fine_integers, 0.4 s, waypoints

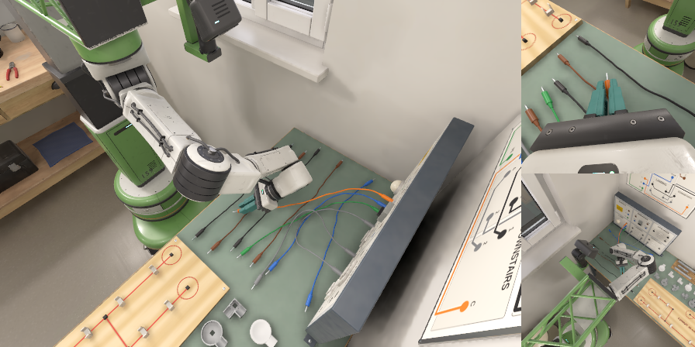R 664 48 897, -50 -58 -64, -76 65 0, 10. Base. Camera 994 -226 1691, -39 43 -81, 76 65 -2
66359,4837,89680,9619,-21003,4436,1001,0,0,0

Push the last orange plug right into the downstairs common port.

69896,2725,95544,14218,-18824,6660,12,19,-4,-4
